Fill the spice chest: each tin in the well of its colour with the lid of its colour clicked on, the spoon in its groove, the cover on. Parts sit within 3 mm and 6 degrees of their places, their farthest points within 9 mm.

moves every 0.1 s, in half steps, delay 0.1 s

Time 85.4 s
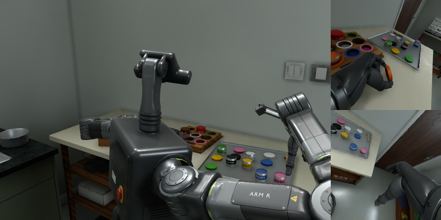C517 R595603446500600500575500566096t515488623i521606624m504606625r487607622l472604602e574578354 L512651584531562427408500461031t514486624i514425625m506455563r490457556l478458551e414617563

L499512507505500502500
L498508510510500504500
L496504510513500505500
L497504508518500507500
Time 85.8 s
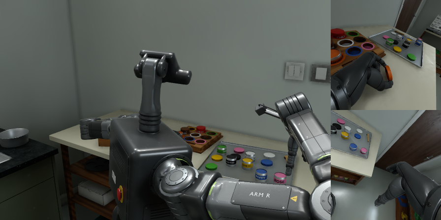C517 R595603446500600500575500566096t515488623i521606624m504606625r487607622l472604602e574578354 L511654585530564430408500461031t514486624i515425625m506455563r490457556l478458551e414617563

L497506508521500509500
L498508505521500509500
L500504504518500507500t500491500i501509499
L501500502511500506500t500497500i500503500e497500497
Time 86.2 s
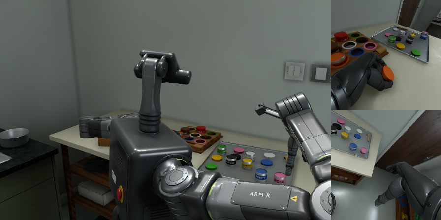C517 R595603446500600500575500566096t515488623i521606624m504606625r487607622l472604602e574578354 L510656587526574438408500461030t514486624i515425625m506455563r490457556l478458551e413615563

L502498499t500501500i500499500
Li500499500
Lt500502500i500498500
Lt500502500i500498500
